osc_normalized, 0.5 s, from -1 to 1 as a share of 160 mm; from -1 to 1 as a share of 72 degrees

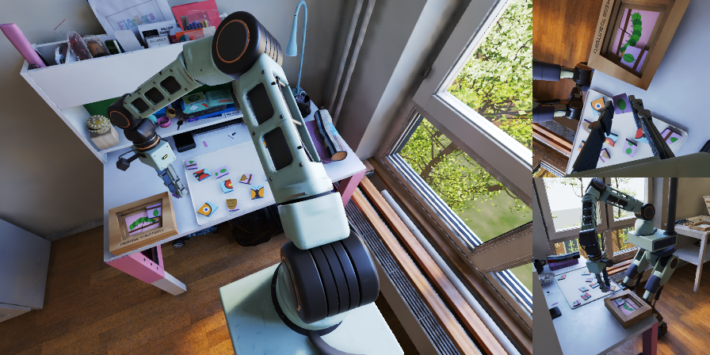R 471 227 87, -20 -7 -98, 79 58 -21, 34. Base. Head -22 55. Camera -13 108 728, 53 -21 -82, -37 -93 0

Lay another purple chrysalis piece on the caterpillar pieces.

[-0.301, 0.498, -0.020, -0.035, 0.039, 0.561, 0.56, 0.000, 0.000, 0.000, 0.000, 0.000]
